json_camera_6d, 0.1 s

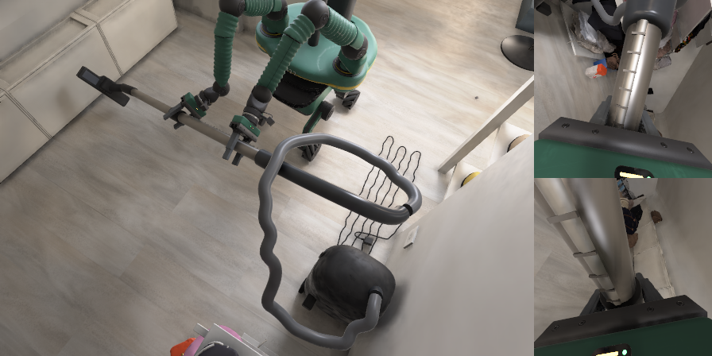R -411 -243 1366, -84 51 17, -44 -47 -77, 56. L -125 -66 1107, -41 90 -13, -52 -35 -78, 43. Base. Camera 1514, 4 -46 -88
{"right": {"position": [-0.411, -0.243, 1.366], "rotation": [0.309, 0.721, -0.621, -0.437, -0.472, -0.765], "gripper": 0.056}, "left": {"position": [-0.125, -0.066, 1.107], "rotation": [0.754, 0.250, -0.608, -0.517, -0.345, -0.783], "gripper": 0.043}, "base": [0.000, 0.000, 0.000]}

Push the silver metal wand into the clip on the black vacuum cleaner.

{"right": {"position": [-0.411, -0.243, 1.348], "rotation": [0.287, 0.683, -0.671, -0.418, -0.541, -0.730], "gripper": 0.052}, "left": {"position": [-0.126, -0.079, 1.076], "rotation": [0.741, 0.223, -0.634, -0.544, -0.355, -0.760], "gripper": 0.033}, "base": [0.000, 0.000, 0.000]}
